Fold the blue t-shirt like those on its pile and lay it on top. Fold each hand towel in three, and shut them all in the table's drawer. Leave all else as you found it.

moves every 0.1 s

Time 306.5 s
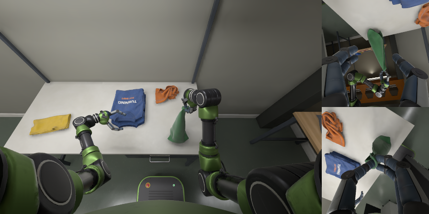C558 R536660350500599513553511416000t500492645i512509646m488507644e553656258 L434700349587549499516473595080t500549646i512452647m488452647e431654265 E500557

R469515493498492500500 L486510495
R469514493498492500500 L488510495499500500500
R468513493498492500500 L488509495
R468512493498493500500 L488509496
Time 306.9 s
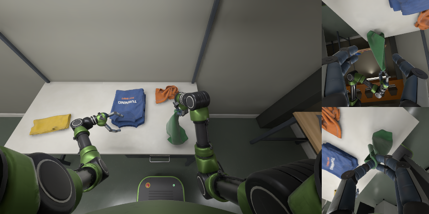C558 R525665348499599510561508421000t500492645i512509646m488507644e552656257 L430704348587549499515474595080t500549646i512452647m488452647e428653267 E500557

R467512493498493500500 L489509496499499500500
R467511493498493500500 L489509496
R467511493498493500500 L489508496
R467511493498493500500 L489508496
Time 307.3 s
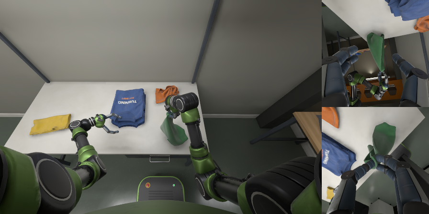C558 R513669346499600508567506426000t500492644i512509646m488507644e550656257 L425707347587548500514475596080t500549646i512452647m488452647e425652268 E500557

R468512493498493500500 L490509495499500499500
R468511494498493500500 L490509496
R468511494498494500500 L489509496
R467511493498494500500 L489509496
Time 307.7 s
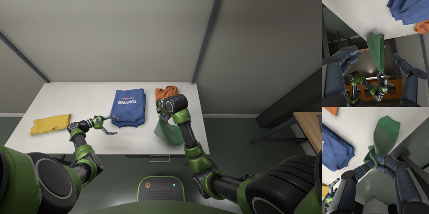C558 R502673345500600505573504431000t500492644i512509646m488507644e548656259 L422710346588547499514476596080t500549646i512452647m488452647e422651271 E500557

R467512493498493500500 L489509496
R467511493498493500500 L489508496499500500500
R468511493498493500500 L489508496
R469511493498493500500 L490508496499499500500
